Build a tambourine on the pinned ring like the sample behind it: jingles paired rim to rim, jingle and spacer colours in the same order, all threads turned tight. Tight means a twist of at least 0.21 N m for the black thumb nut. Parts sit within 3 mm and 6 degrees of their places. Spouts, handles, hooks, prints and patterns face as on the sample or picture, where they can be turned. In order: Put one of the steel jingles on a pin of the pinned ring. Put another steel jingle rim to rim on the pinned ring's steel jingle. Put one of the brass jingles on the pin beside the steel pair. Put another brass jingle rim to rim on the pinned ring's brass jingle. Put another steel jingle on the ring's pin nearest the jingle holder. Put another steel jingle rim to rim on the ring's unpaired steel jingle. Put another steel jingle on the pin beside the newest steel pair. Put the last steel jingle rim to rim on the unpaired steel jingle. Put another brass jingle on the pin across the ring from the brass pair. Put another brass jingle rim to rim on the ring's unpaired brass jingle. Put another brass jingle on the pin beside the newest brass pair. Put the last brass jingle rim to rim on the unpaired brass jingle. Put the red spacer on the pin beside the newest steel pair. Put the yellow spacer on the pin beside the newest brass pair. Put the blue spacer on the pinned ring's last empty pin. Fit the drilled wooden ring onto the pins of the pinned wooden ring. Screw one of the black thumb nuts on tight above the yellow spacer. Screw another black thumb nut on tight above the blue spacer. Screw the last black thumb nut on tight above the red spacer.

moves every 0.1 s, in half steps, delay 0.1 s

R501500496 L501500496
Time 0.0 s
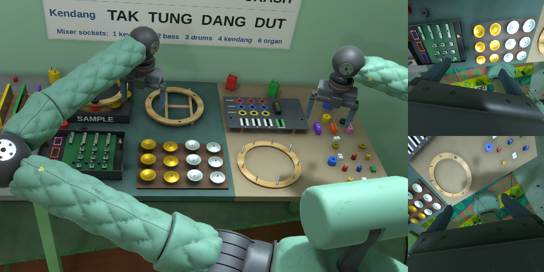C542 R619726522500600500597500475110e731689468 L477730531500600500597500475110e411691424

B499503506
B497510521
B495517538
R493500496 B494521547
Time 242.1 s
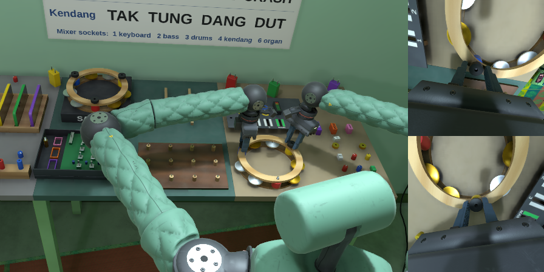C542 R609784555483598488438499579029e718715486 L565784550500600500516500401039e448735500

L500500498500390500500e507500506
L500500498500390500500
L500500498500392500500e507500506
L500502498500390500500
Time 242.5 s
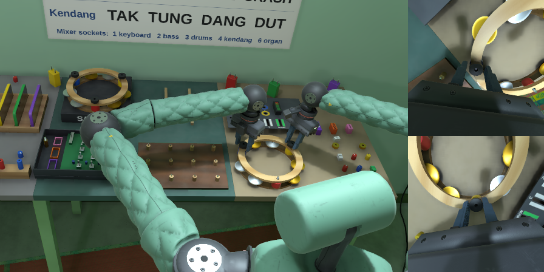C542 R609784555483598488438499579029e718715486 L565784550500600500581500442039e448734500

L500500498500394500500e509500506
L500500498500392500500
L502500499500400500500
L501502496500436500500e507502506
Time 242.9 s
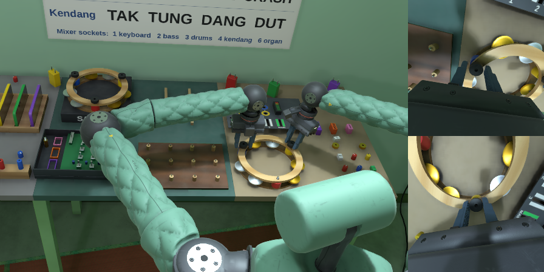C542 R609784555483598488438499579029e718715486 L565784550500600500599500517039e448734500

L500500498
hold
L500500498500500500487
hold
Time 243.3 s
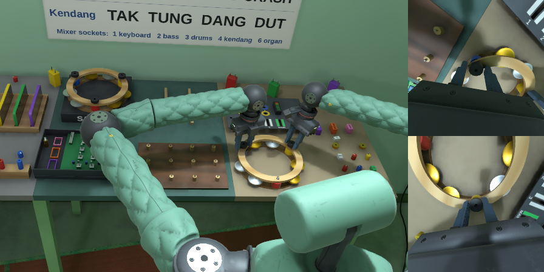C542 R609784555483598488438499579029e718715486 L565784550500600500590500544039e448734500

hold
hold
hold
hold
L500500498500546500500
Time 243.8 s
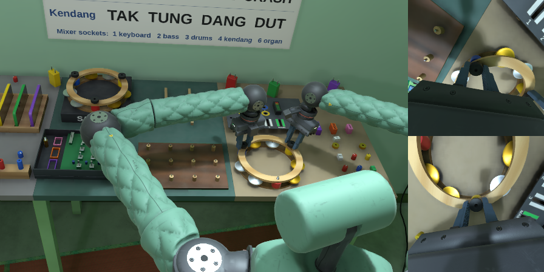C542 R608784555483598488438499579029e718715486 L565784550500600500590500544028e448734500

L500500498500590500500e507504506
L500500498500612500500
L500500498500612500500e507502506
L500500498500612500500
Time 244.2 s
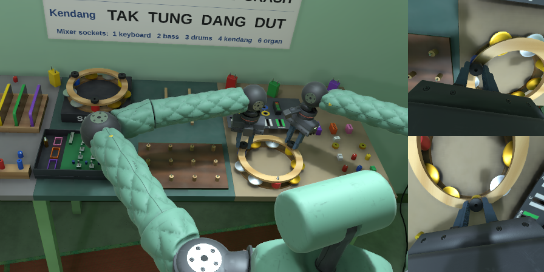C542 R608784555483598488438499579029e718715486 L565784550500600500599500484028e449734500

L500500498500612500500
L500500498500612500500e507504506
L500500498500612500500
L500500498500610500500e505502505
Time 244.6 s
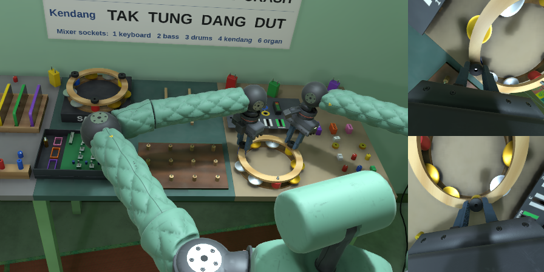C542 R608784555483598488438499579029e718715486 L565784550500600500557500418028e449735500

L500500498500614500500
L500500498500612500500e505502505
L500500498500612500500
L500500498500614500500e505502505
